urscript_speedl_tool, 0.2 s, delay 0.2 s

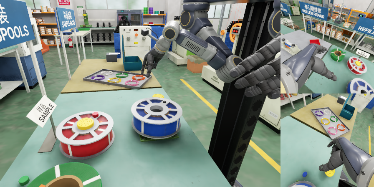R 24 258 788, -30 92 -24, -26 16 95, 54, tips 15 -2 125, 15 92 125, 6 43 75, -10 40 66, -21 39 60. L 176 76 267, -60 69 40, 59 4 81, 96, tips 15 12 123, 21 -106 124, 4 -106 125, -13 -107 122, -28 -104 102. Base. Camera 428, 0 43 90, 100 0 0

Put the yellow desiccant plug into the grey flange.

speedl(in_tool([-0.005, 0.002, 0.002, 0.03, 0.01, -0.03]), a=5) # right
rq_move(153) # right
set_thumb([0.000, -0.016, -0.003]) # right
set_index([0.000, 0.015, -0.004]) # right
set_middle([0.000, 0.001, 0.004]) # right
set_ring([0.004, 0.000, -0.003]) # right
set_little([0.000, -0.002, 0.001]) # right
speedl(in_tool([-0.001, 0.000, -0.002, 0.00, 0.00, 0.00]), a=5) # left
rq_move(0) # left
set_thumb([0.000, 0.000, 0.000]) # left
set_index([0.000, 0.000, 0.000]) # left
set_middle([0.000, 0.000, 0.000]) # left
set_ring([0.000, 0.000, 0.000]) # left
set_little([0.000, 0.000, 0.000]) # left
set_base([0.000, 0.000, 0.00])
